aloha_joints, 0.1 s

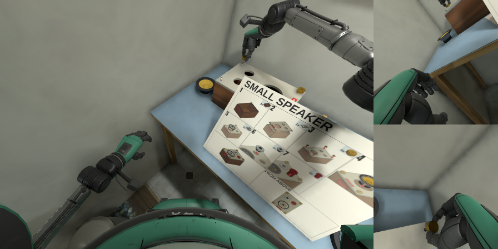R joints 90 30 -84 46 76 -53 13, 734 -275 174, 0 -1 -100, 100 8 0, 11, tips 15 28 124, 15 61 125, 6 45 62, -10 42 56, -22 42 51. L joints -32 33 -7 128 14 -22 7, 369 166 -6, 39 -15 -91, -84 35 -41, 46, tips 15 -17 124, 21 -77 125, 4 -77 125, -13 -77 121, -27 -79 109. Torso joints 263. Base. Head 0 50. Camera 122 -10 527, 56 1 -83, 0 -100 -1
[-0.551, 0.578, -0.124, 2.231, 0.251, -0.385, 0.124, 0.47, 0.015, -0.017, 0.124, 0.021, -0.077, 0.125, 0.004, -0.077, 0.125, -0.013, -0.077, 0.121, -0.027, -0.079, 0.109, 1.578, 0.530, -1.467, 0.795, 1.320, -0.924, 0.230, 0.11, 0.015, 0.028, 0.124, 0.015, 0.061, 0.125, 0.006, 0.045, 0.062, -0.010, 0.042, 0.056, -0.022, 0.042, 0.051, 0.263, 0.000, 0.000, 0.000, -0.002, 0.872]

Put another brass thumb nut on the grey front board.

[-0.551, 0.578, -0.124, 2.231, 0.251, -0.385, 0.124, 0.48, 0.015, -0.017, 0.124, 0.021, -0.078, 0.126, 0.004, -0.078, 0.125, -0.013, -0.077, 0.121, -0.028, -0.079, 0.109, 1.574, 0.527, -1.466, 0.788, 1.321, -0.920, 0.225, 0.00, 0.017, 0.042, 0.120, 0.017, 0.047, 0.121, 0.006, 0.045, 0.062, -0.010, 0.042, 0.057, -0.021, 0.042, 0.051, 0.263, 0.000, 0.000, 0.000, -0.002, 0.872]
